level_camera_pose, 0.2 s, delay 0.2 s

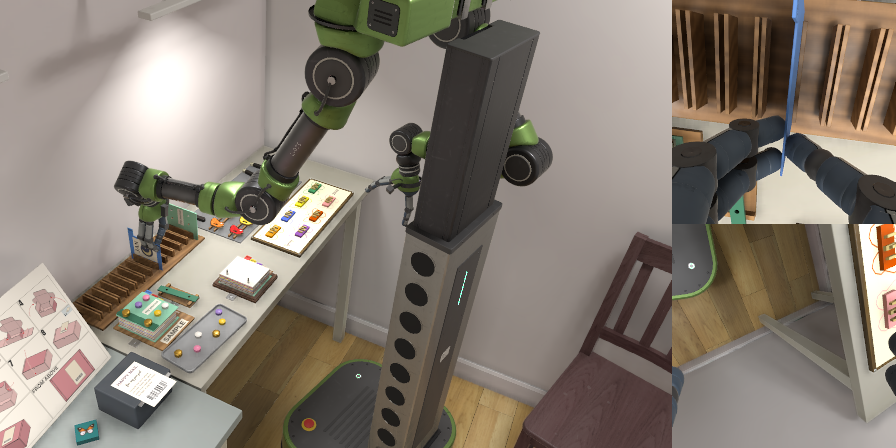R 241 1050 1548, -32 91 25, -71 -41 57, 126, tips 0 -75 146, 12 74 147, -12 74 147. L -405 1084 1334, -4 99 -9, 42 10 90, 0, tips 0 9 146, 12 -7 148, -12 -7 147. Base. Camera 1179, 5 59 81, 100 -8 0
R560762637468591525429459557126t500500500i500500500m500500500 L399771583496599491542510590000t500500500i500500500m500500500 B500500500

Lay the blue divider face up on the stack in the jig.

L400764583495599489542512590000t500492495i500506496m500508496
